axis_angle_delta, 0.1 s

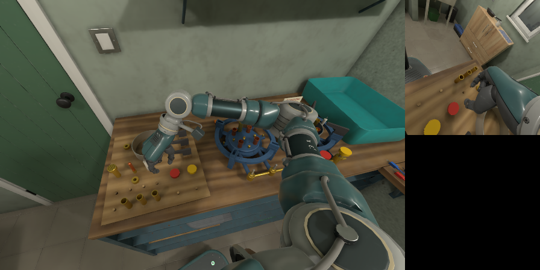R 416 -48 135, 0 0 -100, -23 97 0, 21, tips 15 22 124, 15 72 126, 7 44 74, -10 40 66, -21 39 59. Base. Head -28 48. Camera 123 -41 583, 59 -31 -75, -47 -88 0

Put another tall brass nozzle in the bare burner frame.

position: -0.7 6.0 -1.1; rotation: 0.01 0.02 1.00 16.0; gripper: 2.1; thumb: 0.0 0.0 0.0; index: 0.0 0.0 0.0; middle: 0.0 0.0 0.0; ring: 0.0 0.0 -0.1; little: 0.0 0.0 0.0
base: 0.0 0.0 0.0
